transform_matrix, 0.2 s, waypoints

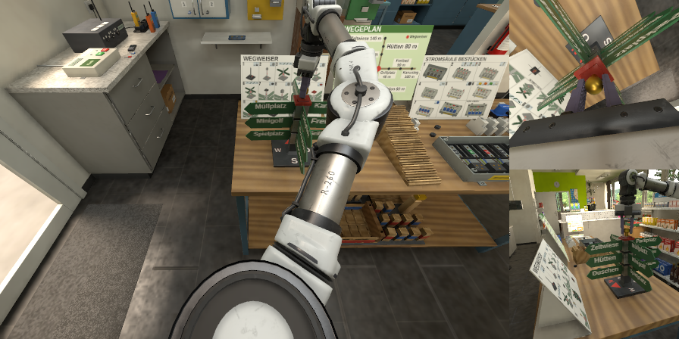R 891 -181 1115, 1 -1 -100, -92 39 -1, 29. Base. Camera 247 -1 1463, 65 -1 -76, -2 -100 0
matrix: -0.390 -0.921 0.005 0.891 -0.921 0.390 -0.010 -0.181 0.007 -0.009 -1.000 1.115; gripper: 0.029
base: 0.000 0.000 0.000

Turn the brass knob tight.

matrix: -0.393 -0.919 0.006 0.892 -0.919 0.393 -0.010 -0.181 0.007 -0.009 -1.000 1.115; gripper: 0.046
